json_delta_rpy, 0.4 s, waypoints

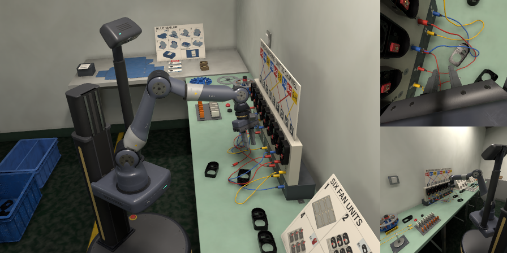R 525 285 141, 30 -11 -95, -36 -93 0, 26. Base. Camera 1049 -874 956, -51 70 -49, 83 56 -6

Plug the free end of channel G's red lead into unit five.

{"arm": {"position": {"x": -28.8, "y": 2.1, "z": -0.5}, "rotation": {"roll": 1.4, "pitch": 2.6, "yaw": -25.9}}, "base": {"forward": 0.1, "left": 0.1, "turn_left": 0.0}}
